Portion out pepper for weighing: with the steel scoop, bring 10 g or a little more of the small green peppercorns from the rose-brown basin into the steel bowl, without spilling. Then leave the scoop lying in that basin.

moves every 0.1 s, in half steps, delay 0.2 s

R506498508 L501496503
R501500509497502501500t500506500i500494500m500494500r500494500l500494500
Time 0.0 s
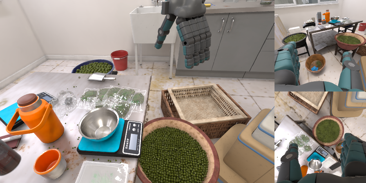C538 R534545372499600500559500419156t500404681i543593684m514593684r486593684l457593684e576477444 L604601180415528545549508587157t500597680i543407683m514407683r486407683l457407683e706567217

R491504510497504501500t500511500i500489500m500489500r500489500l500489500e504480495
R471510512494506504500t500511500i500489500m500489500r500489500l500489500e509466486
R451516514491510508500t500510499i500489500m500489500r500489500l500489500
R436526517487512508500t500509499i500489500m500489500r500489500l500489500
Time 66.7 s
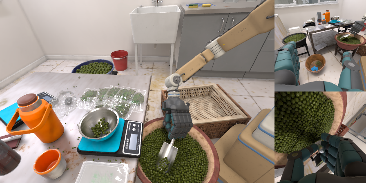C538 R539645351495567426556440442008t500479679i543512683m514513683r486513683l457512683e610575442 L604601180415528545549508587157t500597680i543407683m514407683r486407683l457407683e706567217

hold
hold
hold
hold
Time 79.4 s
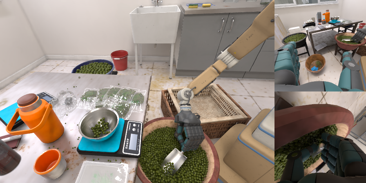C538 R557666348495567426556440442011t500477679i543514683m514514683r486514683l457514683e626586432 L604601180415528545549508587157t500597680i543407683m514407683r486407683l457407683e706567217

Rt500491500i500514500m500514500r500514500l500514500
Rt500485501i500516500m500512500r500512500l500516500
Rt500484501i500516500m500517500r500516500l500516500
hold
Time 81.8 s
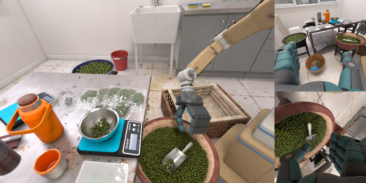C538 R557638356495568427556441442068t500452681i543546684m514546684r486546684l457546684e621566455 L604601180415528545549508587157t500597680i543407683m514407683r486407683l457407683e706567217

R503458505498500499500t500492500i500507500m500507500r500507500l500507500
R501478503
hold
R499496502
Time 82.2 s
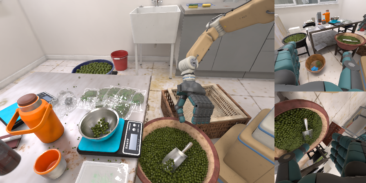C538 R557625358495568427555441442081t500446681i543552684m514552684r486552684l457552684e614550463 L604601180415528545549508587157t500597680i543407683m514407683r486407683l457407683e706567217

hold
hold
hold
hold
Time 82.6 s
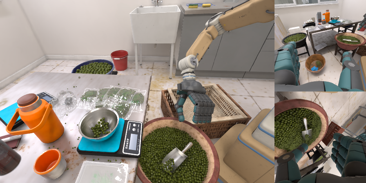C538 R557624359495567426555440442087t500442681i543555684m514555684r486555684l457555684e613549464 L604601180415528545549508587157t500597680i543407683m514407683r486407683l457407683e706567217

hold
hold
hold
hold
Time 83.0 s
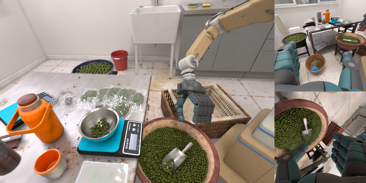C538 R557624359495567426555440442087t500442681i543555684m514555684r486555684l457555684e614549464 L604601180415528545549508587157t500597680i543407683m514407683r486407683l457407683e706567217

hold
hold
hold
hold
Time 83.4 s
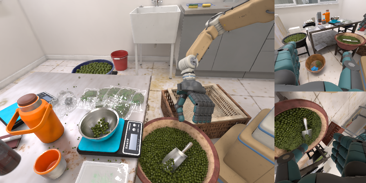C538 R557624359495567426555440442087t500442681i543555684m514555684r486555684l457555684e614549464 L604601180415528545549508587157t500597680i543407683m514407683r486407683l457407683e706567217

done
